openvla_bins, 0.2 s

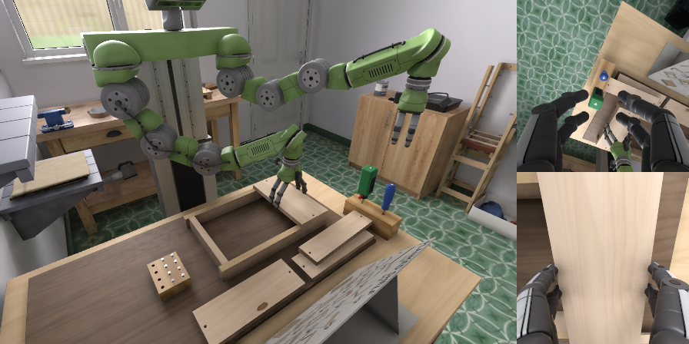R 117 98 1043, -1 85 52, 82 -29 49, 123, tips 18 -70 148, 18 69 147, -18 69 147, -18 -70 147. L 444 -105 817, 1 86 51, -50 45 -74, 42, tips 18 29 147, 18 -29 147, -18 -29 146, -18 28 146. Base. Camera 700, -1 -86 -52

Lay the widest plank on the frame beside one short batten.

128 128 129 128 128 128 221 128 100 131 128 168 140 128 168 140 128 88 138 128 128 128 128 128 128 85 128 128 128 128 128 128 128 128 128 128 128 128 128 128 128
